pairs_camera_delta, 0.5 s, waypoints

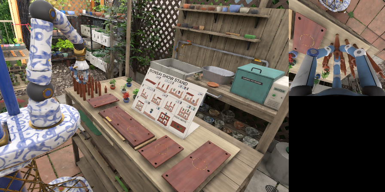R -414 -99 1160, -7 89 46, -64 -39 66, 17, tips 0 -16 147, 15 8 147, -15 8 147. Base. Camera 640, 8 -89 -46

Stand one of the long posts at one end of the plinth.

position x=+1 y=-7 z=-4 grip=-17 thumb thumb_x=+0 thumb_y=+16 thumb_z=-8 index index_x=-18 index_y=-11 index_z=-12 middle middle_x=+19 middle_y=-11 middle_z=-13 | base forward=+0 left=+0 turn_left=+0.0
